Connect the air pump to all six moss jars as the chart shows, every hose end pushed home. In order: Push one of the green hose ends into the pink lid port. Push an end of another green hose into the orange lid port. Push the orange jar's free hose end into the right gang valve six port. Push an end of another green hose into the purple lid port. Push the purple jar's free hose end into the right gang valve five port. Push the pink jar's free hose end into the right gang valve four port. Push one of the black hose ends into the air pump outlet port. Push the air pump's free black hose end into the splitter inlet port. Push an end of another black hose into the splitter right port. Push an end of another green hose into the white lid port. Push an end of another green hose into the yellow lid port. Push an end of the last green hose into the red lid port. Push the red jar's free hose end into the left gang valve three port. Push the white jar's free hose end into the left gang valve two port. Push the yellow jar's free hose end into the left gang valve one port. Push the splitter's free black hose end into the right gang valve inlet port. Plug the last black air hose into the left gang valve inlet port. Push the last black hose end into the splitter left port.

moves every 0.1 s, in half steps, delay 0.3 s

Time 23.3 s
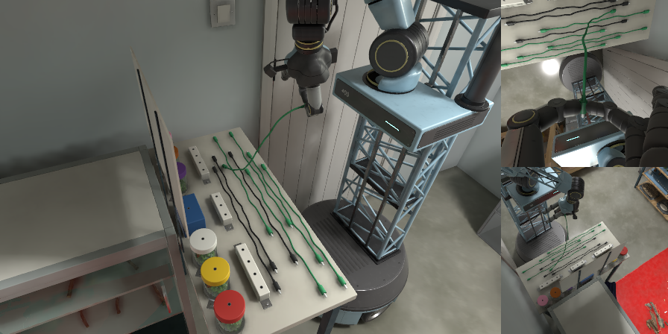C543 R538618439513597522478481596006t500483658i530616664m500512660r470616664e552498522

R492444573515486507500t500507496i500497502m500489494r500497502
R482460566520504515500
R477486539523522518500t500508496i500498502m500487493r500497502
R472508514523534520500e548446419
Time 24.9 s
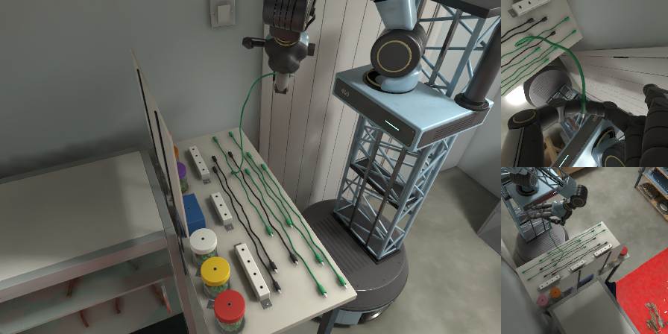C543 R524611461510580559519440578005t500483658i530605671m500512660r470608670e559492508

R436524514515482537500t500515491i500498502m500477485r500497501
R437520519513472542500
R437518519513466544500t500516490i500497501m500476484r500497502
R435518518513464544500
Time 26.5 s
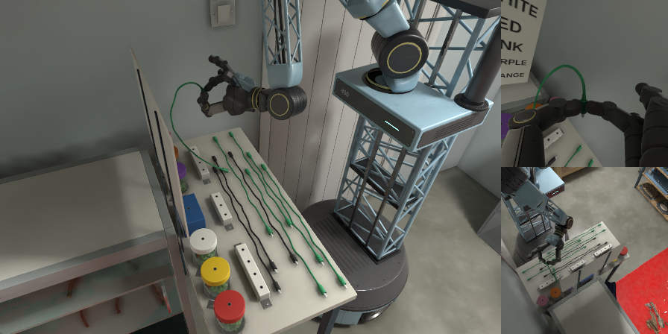C543 R465635476416519551540458581004t500484658i530595676m500512660r470595676e521517492

R407578532473488518500
R413578532476488515500
R420578530478490514500e456586549
R435574525484492511500
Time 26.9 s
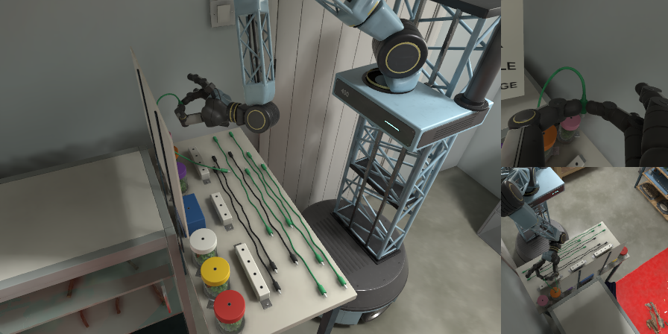C543 R445651482410512541538479590005t500484658i530595676m500512661r470595676e507534501

R448570523487494508500
R463558517490494505500
R473546512
R484526509497498501500
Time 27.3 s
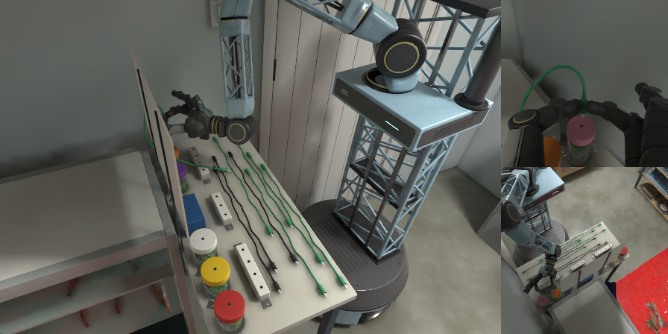C543 R430666488407508535534496594005t500484658i530595676m500512661r470595677e497552509

R494510504
hold
hold
R500500500
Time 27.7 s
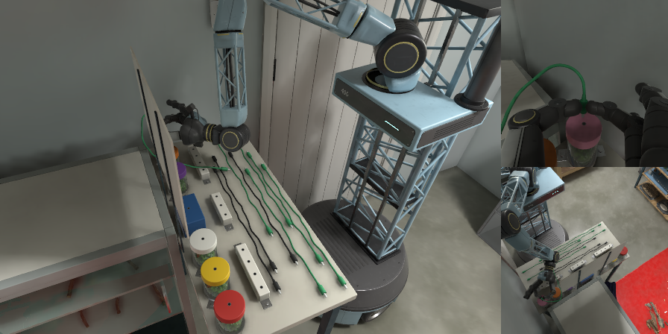C543 R425674490406507533533500594005t500484658i530595676m500512661r470595677e494562511

hold
hold
hold
hold
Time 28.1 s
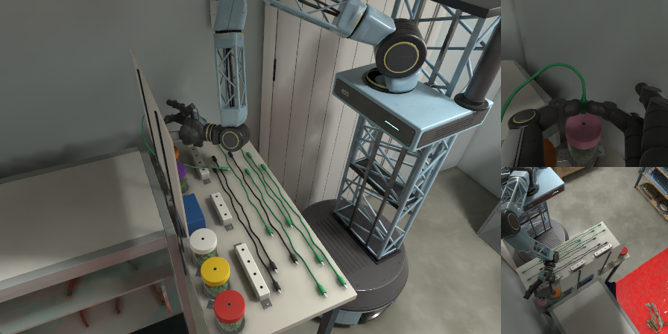C543 R425674490406508533533500595005t500484658i530595676m500512661r470595677e494562511

hold
hold
hold
hold
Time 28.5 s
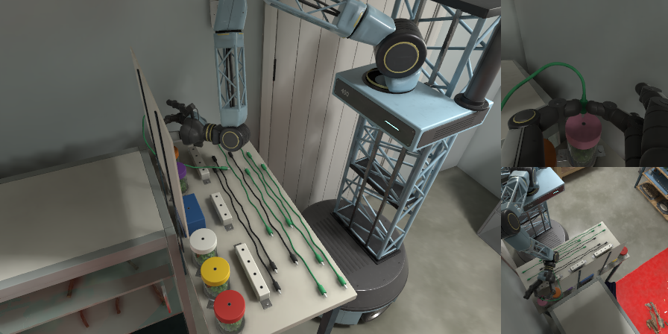C543 R425674490406508533533500595005t500484658i530595676m500512661r470595677e494562511

hold
hold
hold
hold
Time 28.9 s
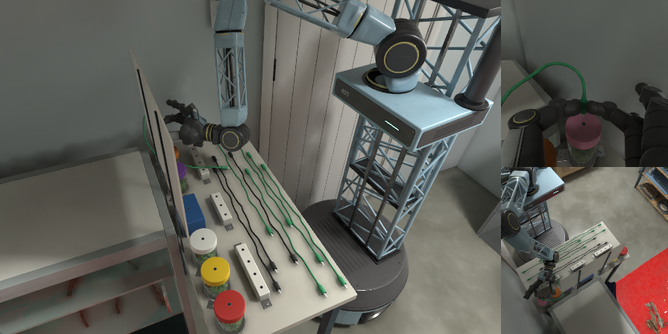C543 R425674490406508533533500595005t500484658i530595676m500512661r470595677e494562511

hold
hold
hold
hold
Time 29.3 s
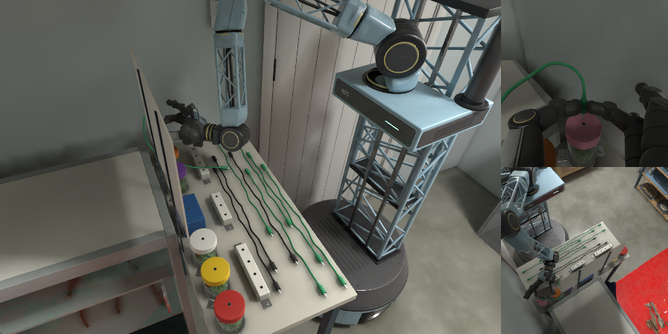C543 R425674490406508533533500595005t500484658i530595676m500512661r470595677e494562511

R500502500499500502500
R501514503502500507500
R501526504506500515500
R501524503
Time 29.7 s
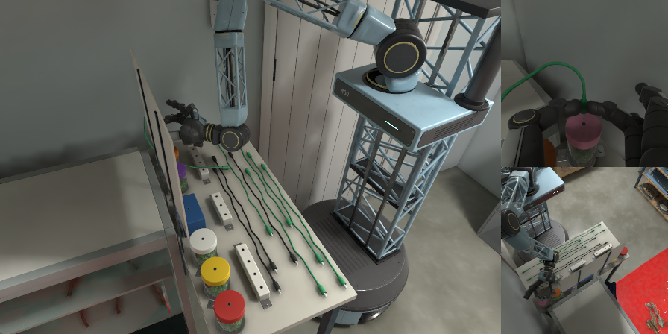C543 R425674490406508533533500595005t500484658i530595676m500512661r470595677e494562511

R500512500503500505500
R500502500
R500506500
R500508500
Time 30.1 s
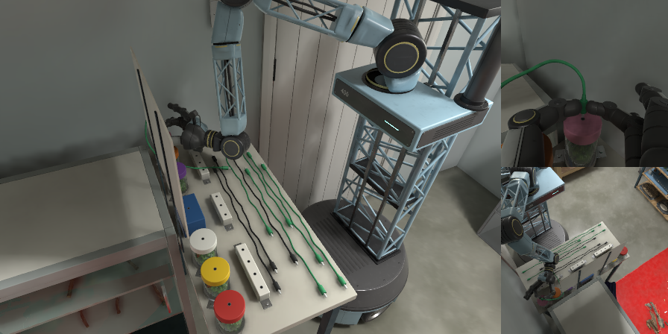C543 R425678491405501533533500595005t500484658i530595676m500512661r470595677e491569510

R502508501
R500508500
R500508500
hold
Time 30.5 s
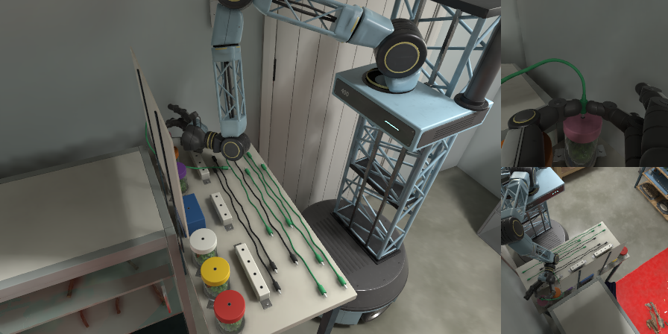C543 R425679491405500533533500595005t500484658i530595676m500512661r470595677e490571510

hold
hold
hold
R503508499
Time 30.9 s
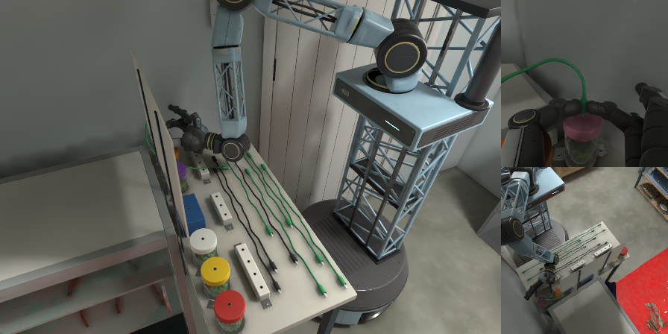C543 R425680491406500533533500594005t500484658i530595676m500512661r470595677e490572509

R503512499
R503518499
R503522499
R503522499
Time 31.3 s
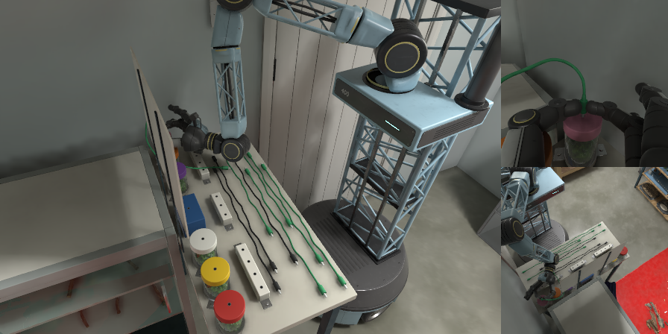C543 R425680491406500533533500594005t500484658i530595676m500512661r470595677e490572509

R504524499
R504524499
hold
R504518499
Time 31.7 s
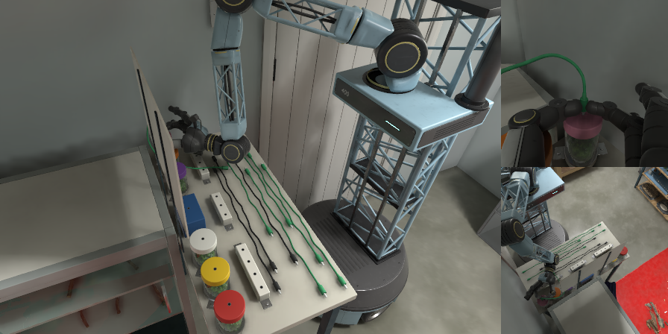C543 R425681491406499533533500594004t500484658i530595676m500512661r470595677e490573509

hold
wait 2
R504512499t500514491m500477484
R504506499t500506497m500490495
R504502499t500499500m500499500
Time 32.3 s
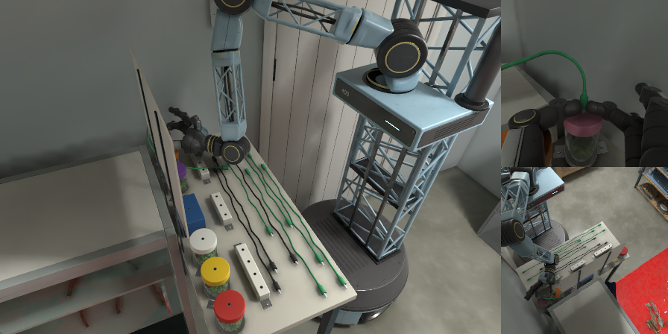C543 R425682491406499533533500594004t500484658i530595676m500512661r470595677e489574509

R504496499m500501500
Rt500499500
Rt500499500m500501500
Rt500497500m500502500
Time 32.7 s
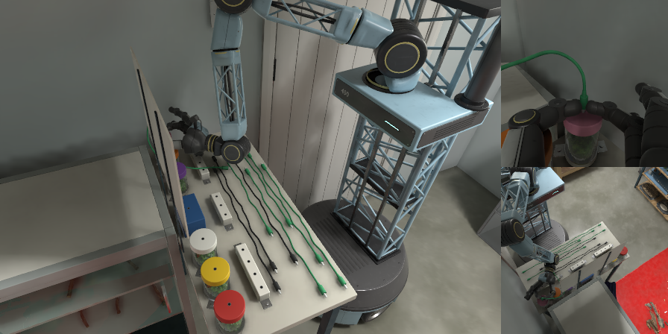C543 R425682491405500533533500595005t500483658i530595676m500512661r470595677e489574509

Rt500493499i500507497m500507499r500507497
Ri500518490m500508499r500517491
Rt500496500i500520488m500505499r500521487
Rt500499500i500518488m500501500r500517488
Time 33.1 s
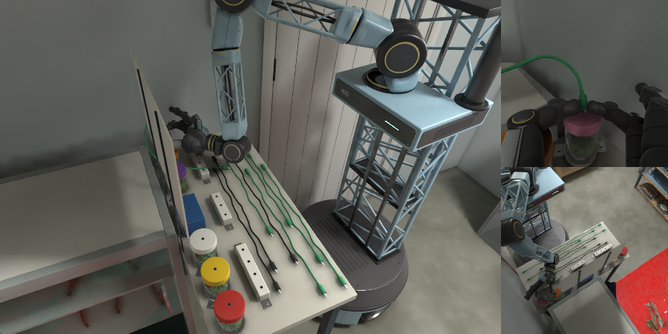C543 R425682491406500533533500594010t500481658i530595676m500514661r470595676e490573509

R498496499499500497500t500501500i500513491r500513490
R496492499496500492500i500509493r500509493
R496490501495500490500i500505496
R496490501496500488500r500502498
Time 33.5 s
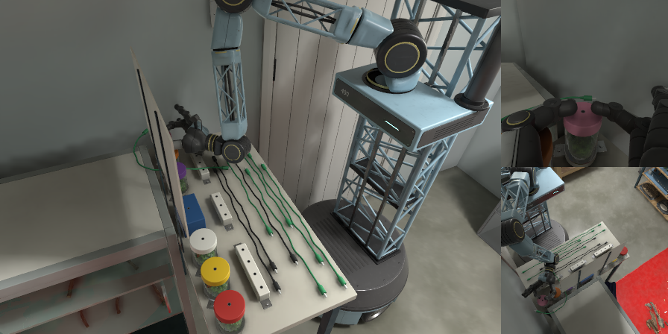C543 R425682491406500533533500594020t500477658i530617663m500520660r470617664e490573509

hold
Ri500500499r500502498
Rr500504497
Ri500501499
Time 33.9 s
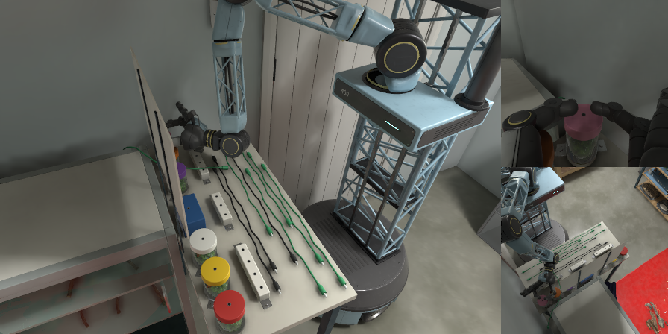C543 R424680491406508533533500594019t500478658i530624657m500520660r470622659e491568511

R500500500i500503497r500502498
Ri500503497
Rt500503500i500504497m500497500
Rt500505500m500495500
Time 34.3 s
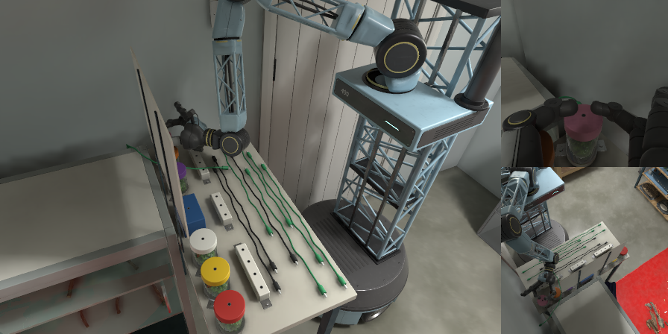C543 R424680491406508533533500594019t500478658i530621660m500520660r470624657e492567511

Rm500495500
Rt500504500m500495500
Rt500503500m500495500
Rt500503500m500495500
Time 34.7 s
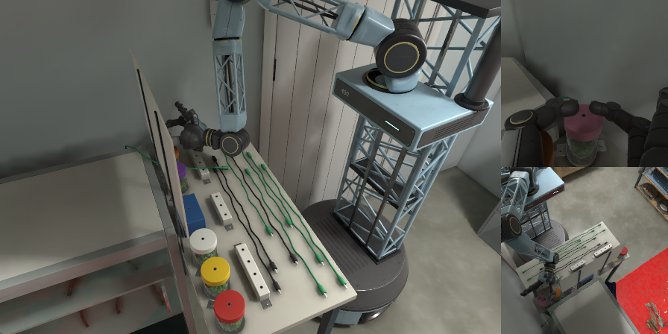C543 R424680490406508533533500594012t500481658i530623658m500517660r470625657e492567511

Rt500504500m500495500
Rt500504500m500495500
Rt500504500
Rt500504500
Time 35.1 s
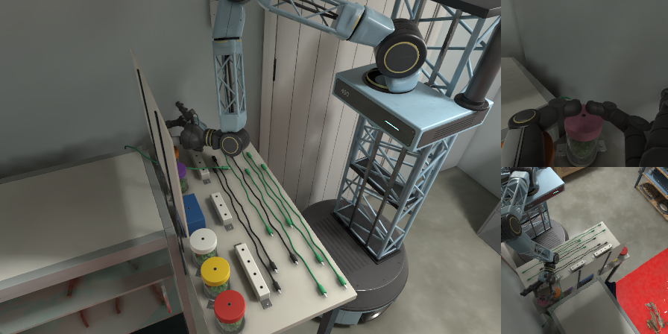C543 R424680491406508533533500594003t500484658i530625657m500511660r470625657e492567511

Rt500502499m500499499
Ri500497502m500496498r500497503
Ri500493506r500493506
Ri500493506
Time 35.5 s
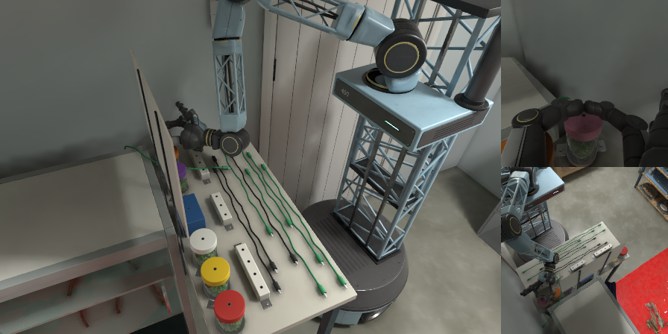C543 R424680491406508533533500594000t500488658i530625657m500508661r470625657e492567511

Ri500494505m500496498
R508494496499498497500t500501499i500496503m500497498
R525480489498498493500t500497499i500501499m500504499r500502499
R543464479497498484500t500491501i500506495m500512500r500505496
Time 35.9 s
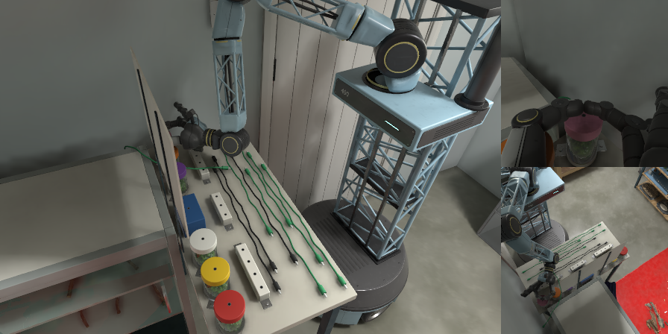C543 R424680491406508533533500594000t500487658i530618662m500507660r470619662e492567511

R556458466496496473500t500488502i500509493m500515500r500506495
R558464458494496460500t500491500r500504496
R550476451492496449500
R541488448491494444500
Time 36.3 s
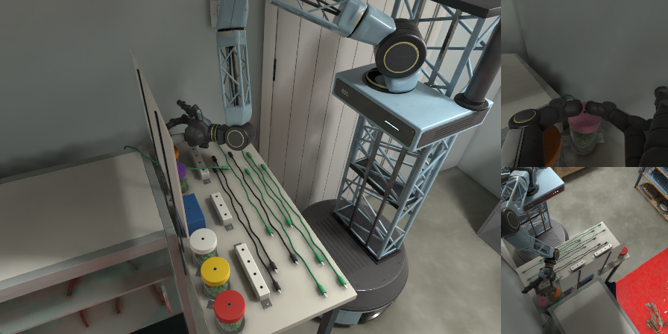C543 R430675487406516531531499595007t500483658i530620661m500514660r470622660e494560512

R534496450492494441500e567400508
R533500452493492439500r500503497
R534504455492492441500r500503497
R542510461492488441500r500503497
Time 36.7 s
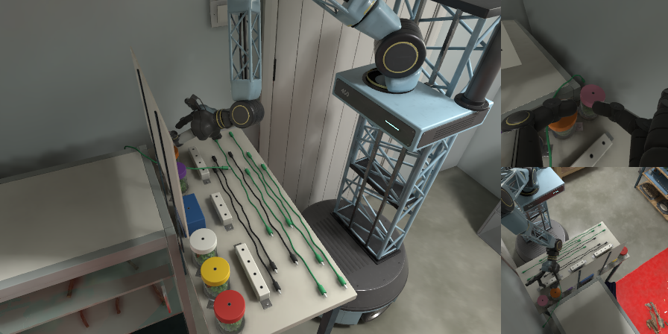C543 R441672477416548526526494596023t500476657i530625657m500522660r470620661e505538512

R551520473494480443500r500503497
R564528486492474447500r500503497
R576538500492468453500r500503497e527478522
R582546508495462458500r500503497e515490526
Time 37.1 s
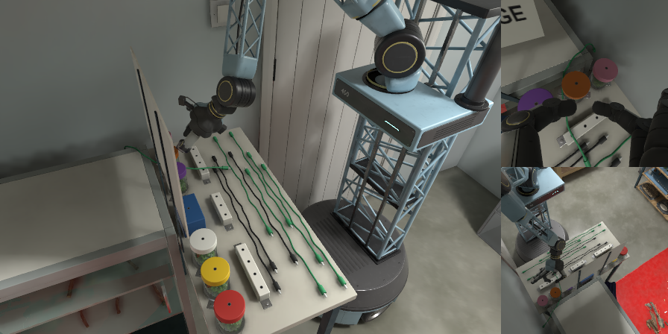C543 R449674469440578518516489598023t500476657i530625657m500523660r470619662e517523511

R583554515496460461500e503504524
R575560515499464466500r500505496e490516518
R561564512499470470500e476530515
R547562510501478477500e468536513
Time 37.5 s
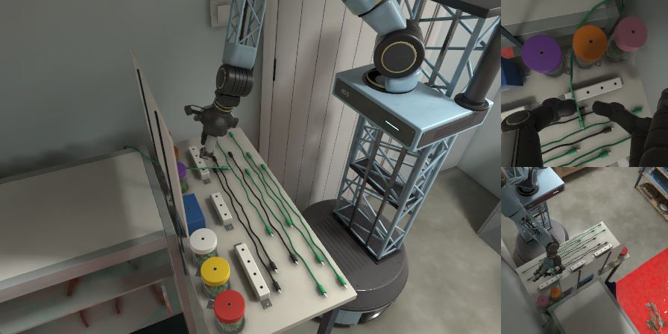C543 R466683468464593505489491599023t500476658i530625657m500523660r470616664e522518514

R533552509501484485500r500505496
R524538504501490490500r500505496
R512518502
hold
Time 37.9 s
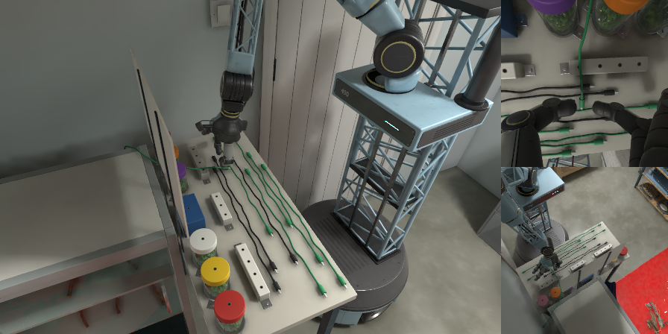C543 R478695471481598499468494595023t500476658i530625657m500523660r470621661e518523517

R500500500500500500500
Rr500502498
hold
R500504500
R497518501
